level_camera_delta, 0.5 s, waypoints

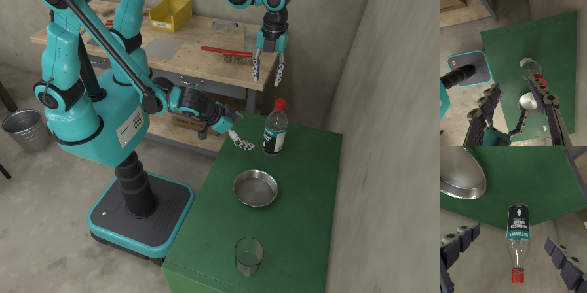R 87 686 703, 66 71 25, -24 -11 96, 116. L 152 542 814, 0 100 0, 94 0 -33, 56. Camera 847, 0 73 68, 100 0 0

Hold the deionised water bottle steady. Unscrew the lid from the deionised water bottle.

R549522529503473459500 L544516455499579500500
